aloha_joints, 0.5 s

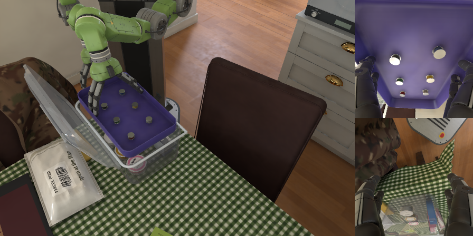R joints -29 -59 59 119 132 131 43, 293 -79 78, 23 13 -97, -48 88 0, 126, tips 18 -74 147, 18 74 147, -18 74 147, -18 -74 147. L joints -30 -11 85 49 48 -153 38, 499 30 175, 23 17 -96, -65 76 -2, 126, tips 18 88 135, 18 -81 143, -18 -81 143, -18 87 141. Torso joints 631. Camera 1166 256 846, -67 -2 -75, -3 100 0
[-0.526, -0.190, 1.479, 0.850, 0.835, -2.673, 0.656, 1.00, 0.018, 0.088, 0.135, 0.018, -0.081, 0.143, -0.018, -0.081, 0.143, -0.018, 0.087, 0.141, -0.512, -1.024, 1.027, 2.074, 2.311, 2.281, 0.749, 1.00, 0.018, -0.074, 0.147, 0.018, 0.074, 0.147, -0.018, 0.074, 0.147, -0.018, -0.074, 0.147, 0.631]

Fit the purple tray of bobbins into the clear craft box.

[-0.528, -0.204, 1.478, 0.864, 0.828, -2.668, 0.653, 1.00, 0.020, 0.125, 0.098, 0.018, -0.128, 0.091, -0.018, -0.128, 0.091, -0.018, 0.113, 0.113, -0.513, -1.024, 1.027, 2.075, 2.311, 2.281, 0.750, 1.00, 0.018, -0.074, 0.147, 0.018, 0.074, 0.147, -0.018, 0.074, 0.147, -0.018, -0.074, 0.147, 0.631]
